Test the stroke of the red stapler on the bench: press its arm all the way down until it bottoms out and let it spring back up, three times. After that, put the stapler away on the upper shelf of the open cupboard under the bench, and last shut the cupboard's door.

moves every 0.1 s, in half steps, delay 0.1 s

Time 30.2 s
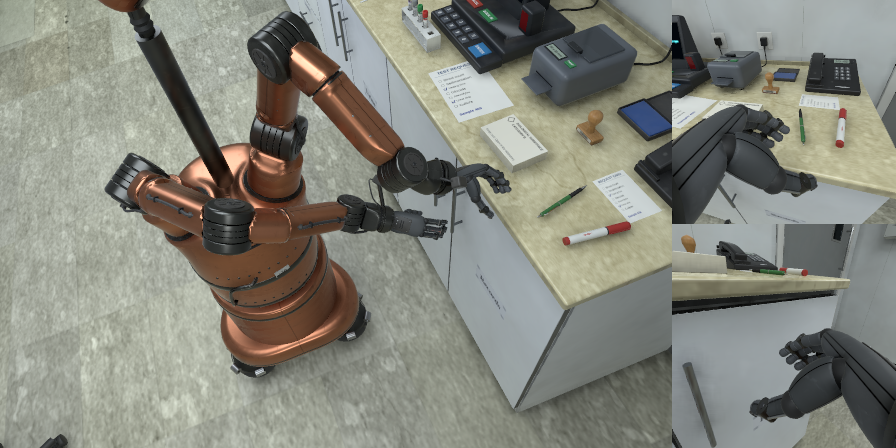C555 R515756426557565550575483436060t513503605i518576605m503576605r489576602e414690385 L546703398560570460444500417056t513495605i518427606m503427606r489426602e454631436

hold
R500500500
hold
hold
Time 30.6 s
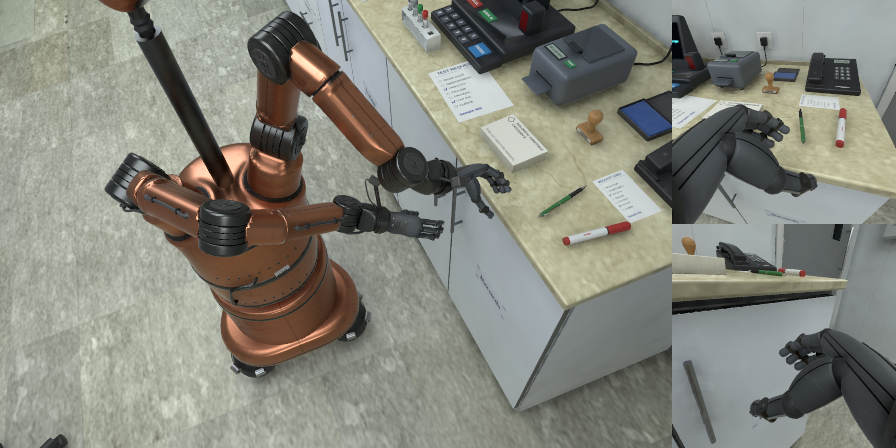C555 R515755426557565550575483436060t513503605i518576605m503576605r489576602e414689385 L546703398560570460444500417056t513495605i518427606m503427606r489426602e454631436

hold
hold
hold
hold
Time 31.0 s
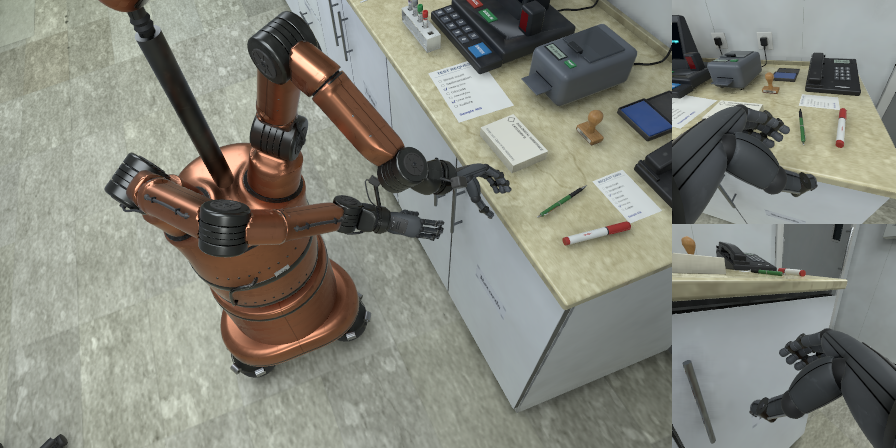C555 R515755426557565550575483436060t513503605i518576605m503576605r489576602e414689385 L546703398560570460444500417056t513495605i518427606m503427606r489426602e454631436

done
